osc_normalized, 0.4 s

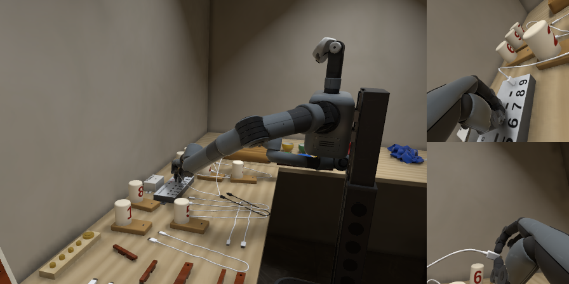R 501 -81 186, 81 38 -46, 59 -41 70, 0, tips 16 34 108, 25 55 108, 6 45 63, -14 43 57. L 655 187 50, 24 -8 -97, -72 65 -23, 0, tips 20 -45 121, 24 -55 123, 6 -56 126, -14 -44 56. Base. Camera 49 1438 607, 32 -91 -26, -94 -34 3

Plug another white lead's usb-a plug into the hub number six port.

[0.000, 0.000, 0.000, 0.000, 0.000, 0.000, 1.00, 0.000, 0.000, 0.000, 0.000, 0.000, 0.000, 0.000, 0.000, 0.000, 0.000, 0.000, 0.000, 0.004, -0.013, 0.084, 0.000, 0.000, 0.000, 0.89, -0.049, 0.325, 0.174, 0.019, -0.178, 0.066, 0.000, -0.215, 0.097, 0.000, 0.010, 0.036, 0.000, 0.000, 0.000]
